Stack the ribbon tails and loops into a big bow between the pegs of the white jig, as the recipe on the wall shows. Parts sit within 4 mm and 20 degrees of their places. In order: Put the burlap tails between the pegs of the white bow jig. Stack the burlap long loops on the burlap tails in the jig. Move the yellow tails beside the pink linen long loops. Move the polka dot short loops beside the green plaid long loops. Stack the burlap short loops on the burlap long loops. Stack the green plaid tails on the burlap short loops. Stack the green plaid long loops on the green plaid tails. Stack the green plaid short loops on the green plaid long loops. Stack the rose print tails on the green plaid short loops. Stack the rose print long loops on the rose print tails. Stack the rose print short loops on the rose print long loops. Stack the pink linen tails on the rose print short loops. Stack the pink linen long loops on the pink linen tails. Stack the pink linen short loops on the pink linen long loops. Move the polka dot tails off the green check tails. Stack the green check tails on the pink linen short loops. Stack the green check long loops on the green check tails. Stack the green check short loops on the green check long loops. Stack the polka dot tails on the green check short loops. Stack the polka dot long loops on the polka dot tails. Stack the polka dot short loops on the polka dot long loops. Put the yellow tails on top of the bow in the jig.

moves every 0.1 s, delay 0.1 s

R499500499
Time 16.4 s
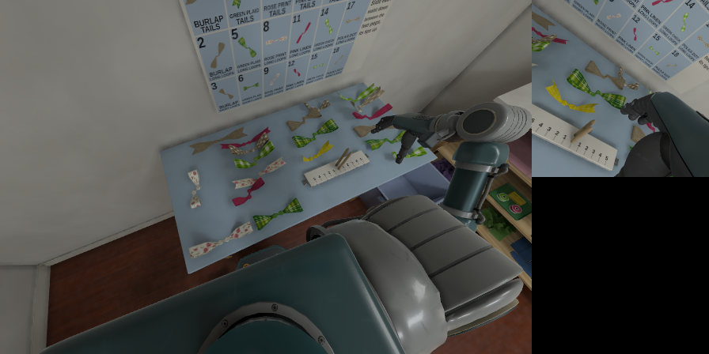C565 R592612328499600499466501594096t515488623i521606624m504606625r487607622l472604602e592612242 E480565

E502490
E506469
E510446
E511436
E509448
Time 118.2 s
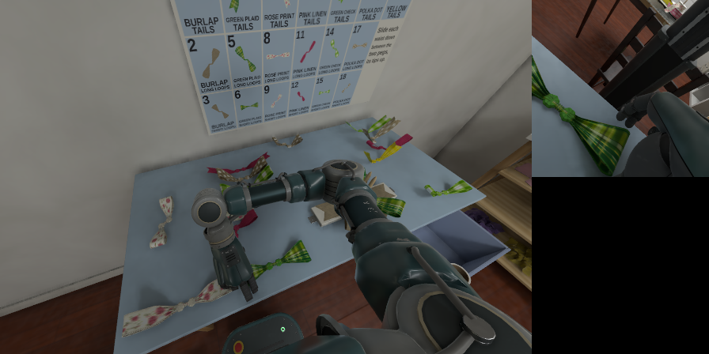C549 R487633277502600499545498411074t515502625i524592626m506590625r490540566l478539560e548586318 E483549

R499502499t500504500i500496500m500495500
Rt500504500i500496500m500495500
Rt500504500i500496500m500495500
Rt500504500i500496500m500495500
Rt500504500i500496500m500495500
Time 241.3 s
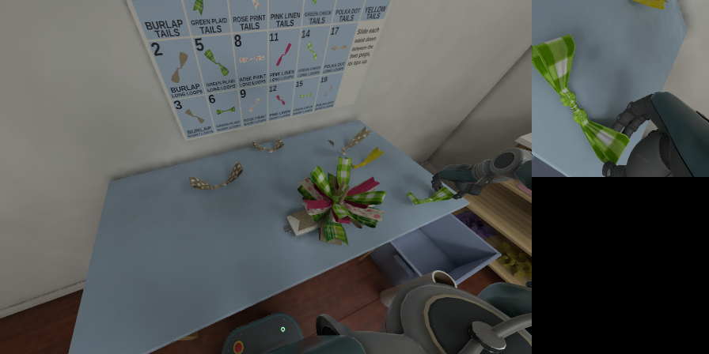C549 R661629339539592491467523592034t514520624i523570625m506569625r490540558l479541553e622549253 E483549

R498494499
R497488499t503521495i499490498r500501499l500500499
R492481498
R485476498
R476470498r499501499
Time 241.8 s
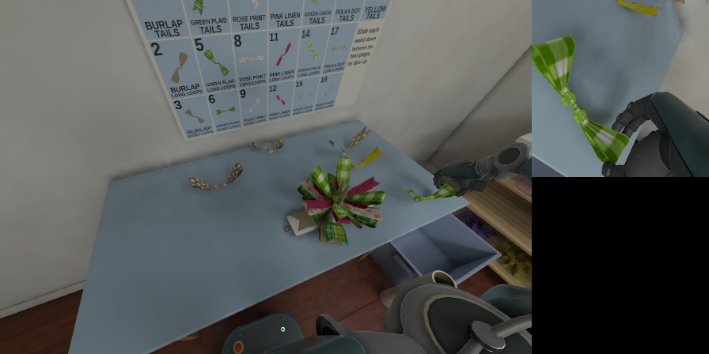C549 R659624339539592491467523592035t515520624i524571625m506569625r490541557l478542551e622548251 E483549

R468466497500499500500
R460462496501498500500
R454461496501497500500e500494483
R451462496501496500500t502523494i499488497m500488495r500501500e500497486
R449464496501496501500t502526493i499486497m500486495
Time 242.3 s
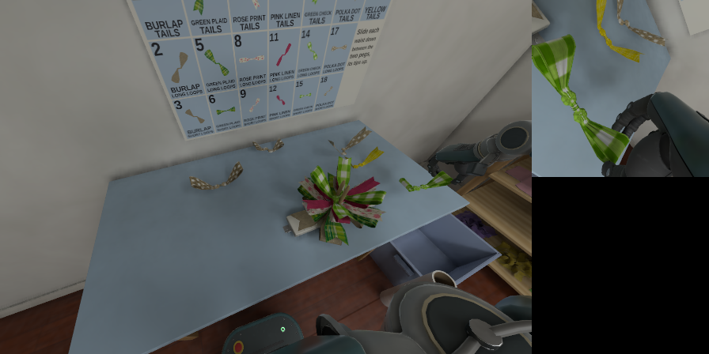C549 R640605339539592494464522591035t515520624i524571625m506569625r490542556l478542551e622543242 E483549

R448466496501496501500t502529492i498485496m499485494
R447468496501496500500
R446470496501496500500
R445471496501495500500
R444474496501495500500
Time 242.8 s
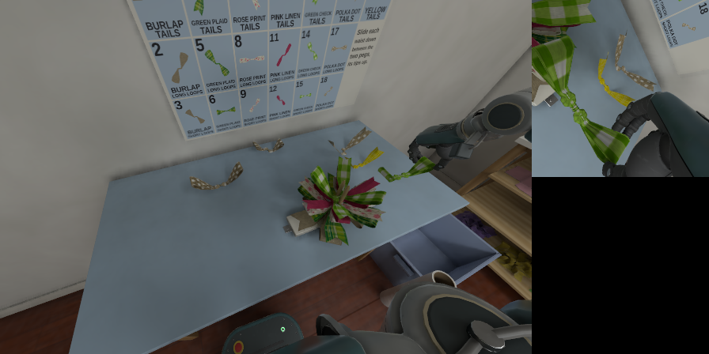C549 R613589338540592499457519588034t515520624i523570625m505569625r490543556l478542551e622541238 E483549

R442479496501496501500
R441488496500496501500e501510521
R441496496500496500500t503526493i499487496m500487495r500501499
R449502497t503528492i499486496m500486495
R459507497t503529492
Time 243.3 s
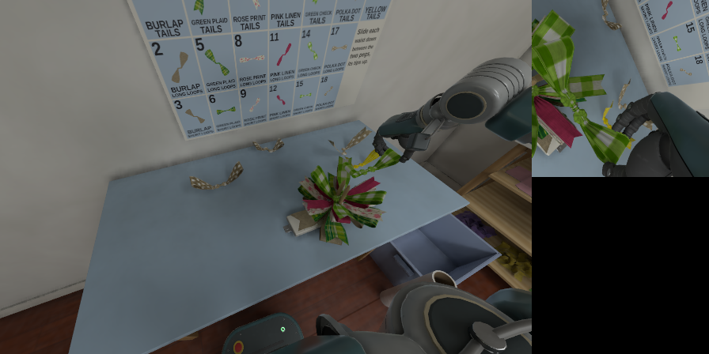C549 R583581336540592503450518585034t515520624i523570625m505569625r490543556l478542551e622544247 E483549

R472507497
R481505498t502521495i499490498m500489497
R491502498501500501500
hold
R499499498m500489496
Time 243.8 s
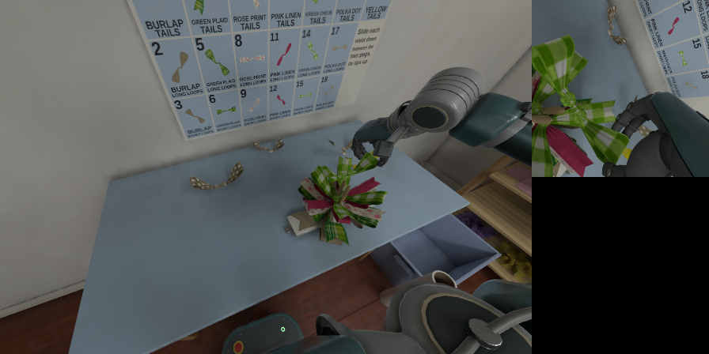C549 R572584336539592504450518585034t515520624i524570625m506569626r490543556l478542551e622546256 E483549

hold
hold
R500500497500499501500
R502501495501499502500
R503502493501499502500
R503503491501499502500
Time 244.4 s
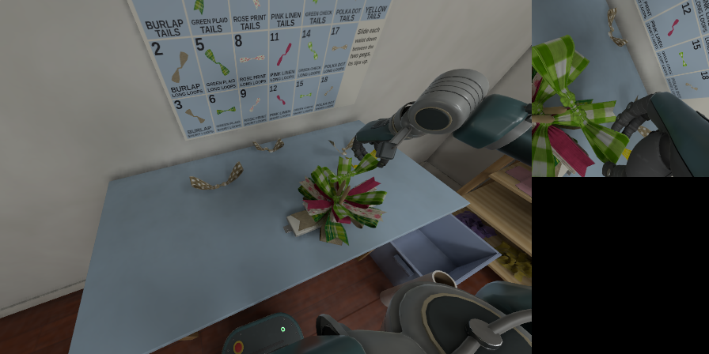C549 R572584335537593505449517584034t515520624i524570626m506569626r490543556l478542551e622545253 E483549

R502504493501499502500
R501505496
R500509498500499501500
R499513499
R499517499500500500500
